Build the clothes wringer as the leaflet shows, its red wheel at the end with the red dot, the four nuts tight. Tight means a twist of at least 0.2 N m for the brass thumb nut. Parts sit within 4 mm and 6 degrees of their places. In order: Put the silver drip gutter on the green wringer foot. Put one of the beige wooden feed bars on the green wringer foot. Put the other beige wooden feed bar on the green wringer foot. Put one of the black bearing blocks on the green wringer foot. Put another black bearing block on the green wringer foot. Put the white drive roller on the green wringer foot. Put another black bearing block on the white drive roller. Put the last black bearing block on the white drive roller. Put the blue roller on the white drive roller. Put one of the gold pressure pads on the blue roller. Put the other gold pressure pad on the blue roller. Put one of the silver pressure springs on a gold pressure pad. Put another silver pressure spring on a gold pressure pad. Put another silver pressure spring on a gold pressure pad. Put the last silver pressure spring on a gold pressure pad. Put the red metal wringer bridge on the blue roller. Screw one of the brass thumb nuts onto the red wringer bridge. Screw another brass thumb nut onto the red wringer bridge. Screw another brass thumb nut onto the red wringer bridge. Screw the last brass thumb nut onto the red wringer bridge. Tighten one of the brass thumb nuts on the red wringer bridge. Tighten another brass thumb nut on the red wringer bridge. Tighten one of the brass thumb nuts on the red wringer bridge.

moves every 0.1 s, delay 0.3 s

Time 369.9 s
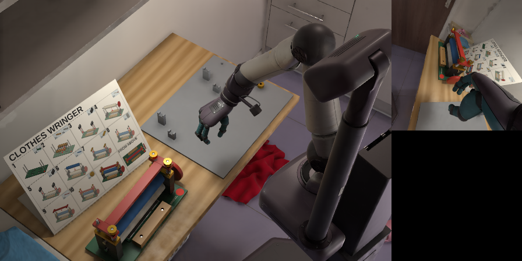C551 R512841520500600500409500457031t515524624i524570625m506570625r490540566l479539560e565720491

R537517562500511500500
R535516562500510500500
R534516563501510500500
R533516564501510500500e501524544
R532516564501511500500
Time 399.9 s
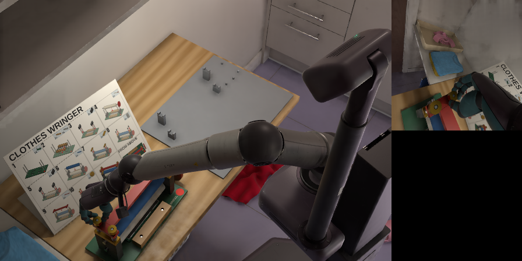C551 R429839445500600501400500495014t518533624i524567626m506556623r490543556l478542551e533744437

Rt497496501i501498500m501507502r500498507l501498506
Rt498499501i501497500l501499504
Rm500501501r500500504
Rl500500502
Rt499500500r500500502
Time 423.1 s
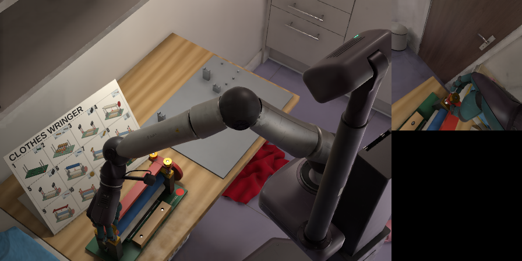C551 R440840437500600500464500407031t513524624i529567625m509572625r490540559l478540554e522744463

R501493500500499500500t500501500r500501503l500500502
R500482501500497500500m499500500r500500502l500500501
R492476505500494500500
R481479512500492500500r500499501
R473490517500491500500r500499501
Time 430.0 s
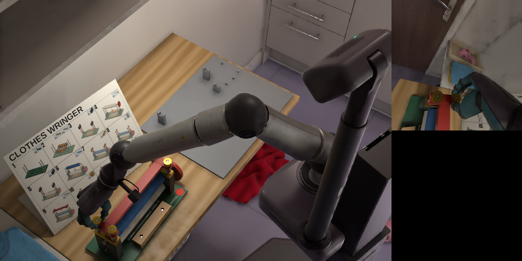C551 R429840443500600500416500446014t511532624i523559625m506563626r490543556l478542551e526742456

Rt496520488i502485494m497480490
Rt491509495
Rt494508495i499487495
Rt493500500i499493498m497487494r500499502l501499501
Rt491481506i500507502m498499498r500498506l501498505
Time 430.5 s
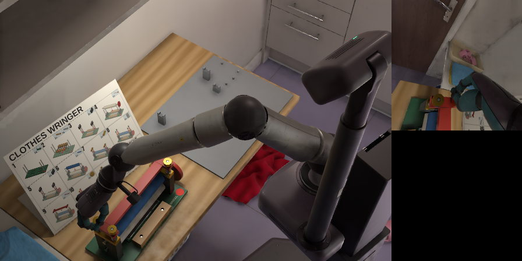C551 R429840442500600499416500446000t531558613i521554623m509560625r490543556l478542551e526742455

Rt489468509i501515504m499507500
Rt491469507i502516503m500508499r500499507
Rt491478504i502511501m499505499l500500502
R500500501t493491501i501503499r500499503
Rt495498501m499500500r500500502l500500502
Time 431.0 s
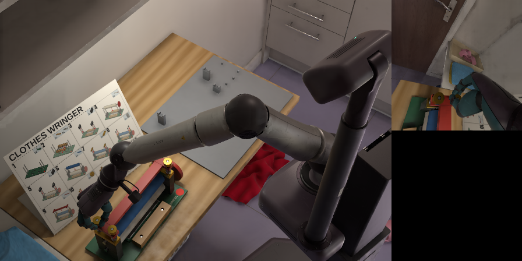C551 R430840443500600500416500446015t524536621i521565627m507567626r490541561l479540556e526742456

Rt498501501m500499500
Rt500502501i501499500
R502496500l500499501
R503482504500501500500t500502501i501499499
R507467509500500500500
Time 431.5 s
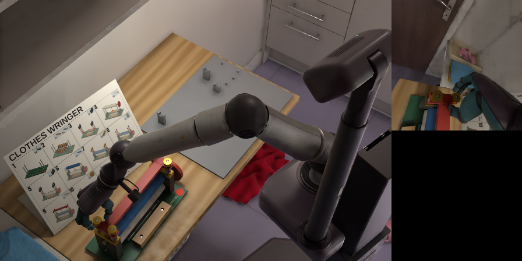C551 R429840444500600500416500446032t515523623i523570626m506569625r490540566l479540558e526742456

R516463524500499500500l500500501
R527469540500497500500
R534481553500496500500
R538490559500495500500
R539496560500495500500
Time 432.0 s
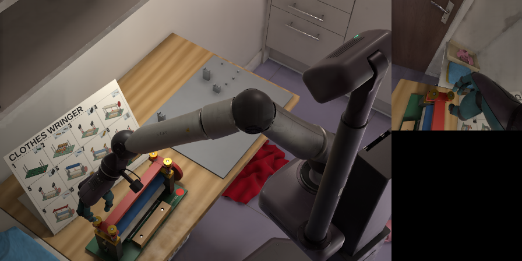C551 R432831448500600500416500446029t515525624i524569625m506569625r490540566l478539559e529738456

R539498560500495500500
R539499560500495500500
R539499560500495500500e514490529
R540500561500495500500
R539503560500495500500
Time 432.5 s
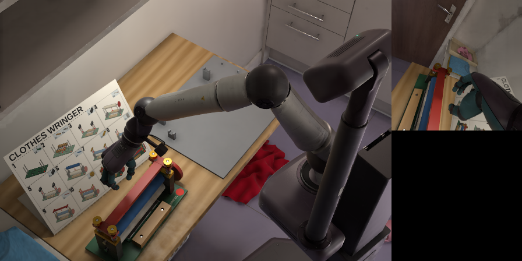C551 R446828471500600500419500441029t515525624i524569625m506569625r490540566l478539560e537730467

R536512554500496499500
R530521545500497499500
R520528530500497499500
R511529516
R505522506
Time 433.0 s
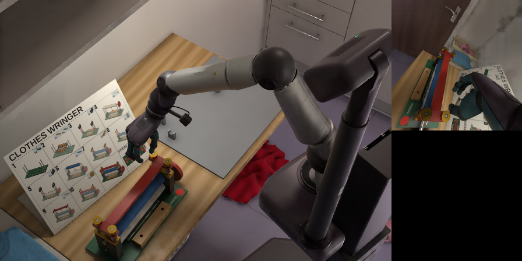C551 R461830495500600500423500436029t515525624i524569625m506569625r490540566l478539560e542727478

R503513502
R502505500
hold
hold
hold
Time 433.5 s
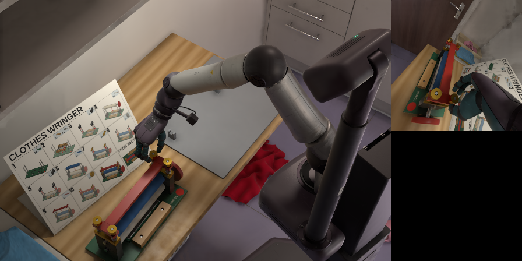C551 R465839501501600500425500434029t515525624i524569625m506569625r490540566l478539560e538730484

hold
R502500500t500511500i500489500m500489500
R503500500
Rt500503500i500497500m500498500
Rt501511495i499499498m500499497r500500499l501500499
Rt503527488i498491495m500491494r500500497l501500497
R502500500t505539480i497483492m499483491
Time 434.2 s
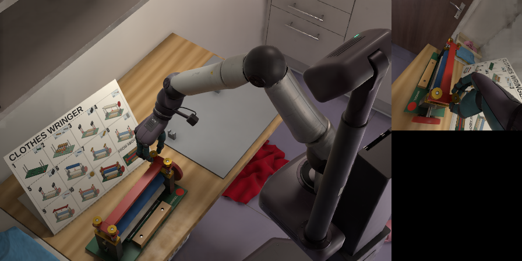C551 R465840501501600500425500434019t515529625i524562626m506563626r490540566l478539560e538730484

R501499499500500501500t504536482i497483493r500500497l501500497
Rt504537482i497481493m499481492r500500497l500500498
R501498500500503501500l500500498
R501499500500507500500r499500497l500500498
R501499500500514500500t504537481m500482491l500501498
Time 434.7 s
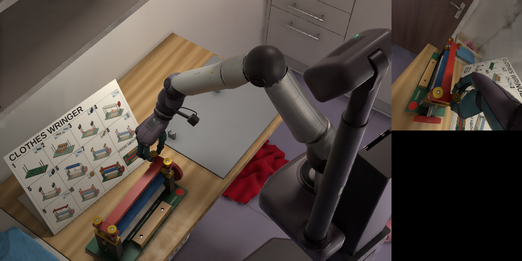C551 R465840501501600500425500434015t516533623i523563624m505564624r491540563l479539557e538730484

R501499500500519500500r500500497l500501498
R501499500500524500500
R501499500500526500500i497484493r500501498l500501498
R501499500501527500500
R500499501501527501500
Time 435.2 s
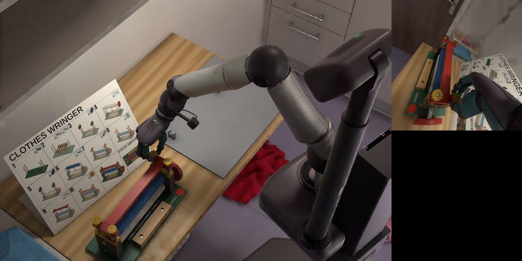C551 R465840501500600500418500443015t515532624i524561624m505563624r490540559l479540553e539729482

R500499501501527501500i497485494m499480490r500501499l500501499
R500499502500527501500
R500499502500527500500t511538481r500501499
R500498501500527500500
R500498502501527500500
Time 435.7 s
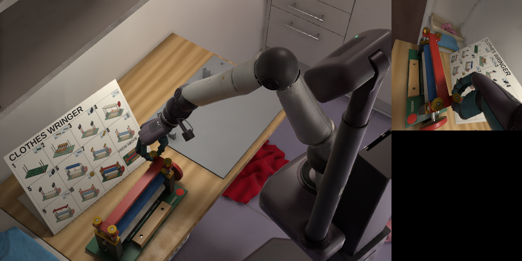C551 R465840500500600500403500476015t510532623i524560624m505565625r490541557l478542551e544726477

R500499502501528500500t514537482r499501500
R501499502501528500500
R501499503501528500500t516536481i497485494
R501499503500528501500
R501499503501528501500
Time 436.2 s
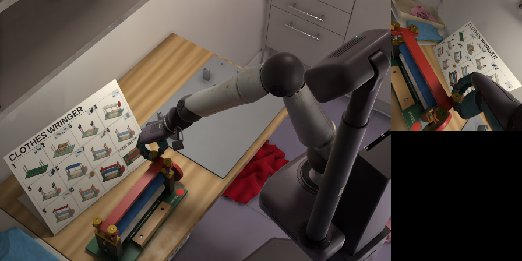C551 R465840500500600500401501512013t508534623i524559624m503564624r490542556l478542551e546725470

R501499503501528501500t517536481m502480490
R501499503501528500500t518536481i495485493
R500498503501523500500e487546425
R501498503501516500500t520535481m499478489
R501498503
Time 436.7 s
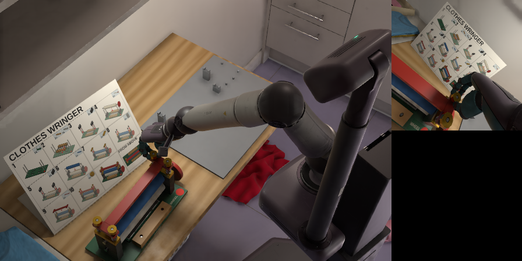C551 R465840500500600499412500547011t507535622i526558624m504564624r489543556l478542551e543730450

Rt523536480m497477488
hold
hold
R501499500500500500500i494485493m495476488
hold
